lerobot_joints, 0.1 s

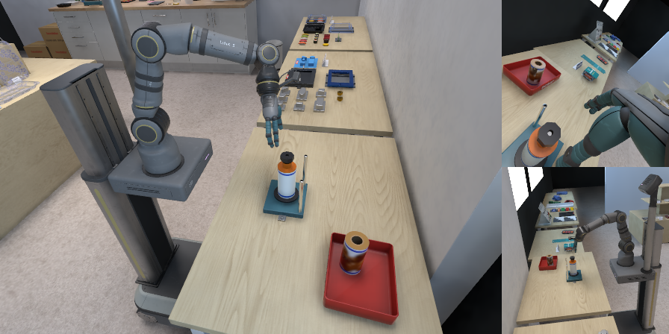R joints -13 8 2 99 -40 76 121, 475 -10 260, 21 -1 -98, -1 -100 0, 80, tips 13 -7 104, 18 86 105, 3 86 106. Torso joints 579. Base. Camera 591 -702 708, -22 75 -63, 97 23 -6
{"j1.pos": -12.9, "j2.pos": 8.5, "j3.pos": 2.0, "j4.pos": 99.3, "j5.pos": -40.3, "j6.pos": 76.5, "j7.pos": 121.0, "grip.pos": 99, "thumb_x.pos": 12.6, "thumb_y.pos": -6.8, "thumb_z.pos": 104.4, "index_x.pos": 17.7, "index_y.pos": 85.6, "index_z.pos": 105.4, "middle_x.pos": 3.4, "middle_y.pos": 85.7, "middle_z.pos": 105.5, "t1.pos": 579.2, "forward.pos": 0.0, "left.pos": 0.0, "turn_left.pos": 0.0}

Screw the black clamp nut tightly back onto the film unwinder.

{"j1.pos": -13.7, "j2.pos": 1.6, "j3.pos": 2.4, "j4.pos": 105.2, "j5.pos": -42.0, "j6.pos": 74.5, "j7.pos": 125.2, "grip.pos": 99, "thumb_x.pos": 12.1, "thumb_y.pos": -6.3, "thumb_z.pos": 104.6, "index_x.pos": 18.0, "index_y.pos": 85.8, "index_z.pos": 105.4, "middle_x.pos": 2.9, "middle_y.pos": 85.6, "middle_z.pos": 105.6, "t1.pos": 579.2, "forward.pos": -0.1, "left.pos": 0.1, "turn_left.pos": 0.0}
